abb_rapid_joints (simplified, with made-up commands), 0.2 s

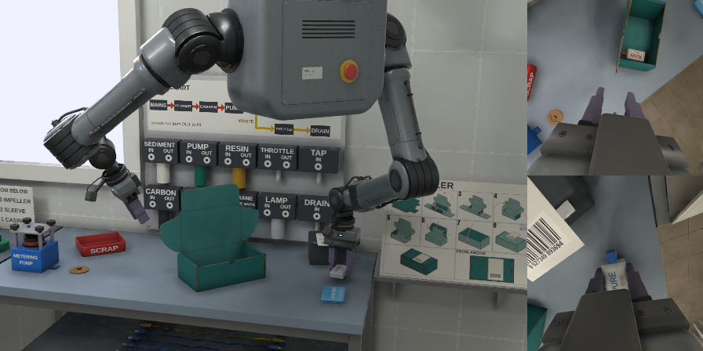R joints -30 -1 14 102 -19 -72 61, 225 -309 31, 0 0 -100, -82 -57 0, 39. L joints 33 40 -41 83 -78 -14 18, 468 203 201, -1 -47 -88, -100 2 0, 40. Torso joints 692. Base. Camera -1215 853 731, 83 -51 -23, -53 -85 1
T_ROB_R: MoveAbsJ [-29.9,-0.9,13.6,102.4,-19.0,-71.9,61.3], v10, fine, tool0;
T_ROB_R: g_MoveTo 39.3;
T_ROB_L: MoveAbsJ [33.2,40.1,-41.0,82.9,-77.7,-13.6,17.6], v10, fine, tool0;
T_ROB_L: g_MoveTo 39.8;
Set_torso [692.3];
Set_base [0.0,0.0,0.0];

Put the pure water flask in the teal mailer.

T_ROB_R: MoveAbsJ [-31.0,-4.1,14.9,111.1,-22.1,-79.1,60.1], v300, fine, tool0;
T_ROB_R: g_MoveTo 33.5;
Set_base [-0.1,0.0,0.0];
